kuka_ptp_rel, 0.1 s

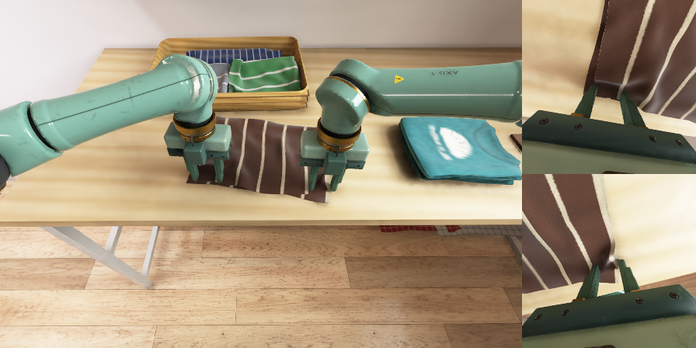R joints 102 32 -104 102 -117 93 -133, 485 -128 796, -9 -1 -100, -8 -100 1, 34. L joints 84 27 -79 95 117 -118 101, 509 114 795, -9 2 -100, -8 -100 -1, 42. Torso joints 214. Base. Head 0 54. Camera 195 0 1236, 58 0 -81, 0 -100 0

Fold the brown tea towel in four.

R: PTP_REL {A1 0.02, A2 0.16, A3 -0.04, A4 0.04, A5 0.00, A6 -0.03, A7 -0.10}
L: PTP_REL {A1 -0.09, A2 0.31, A3 0.13, A4 0.16, A5 -0.05, A6 0.11, A7 -0.26}
L: GRIP(42.3)
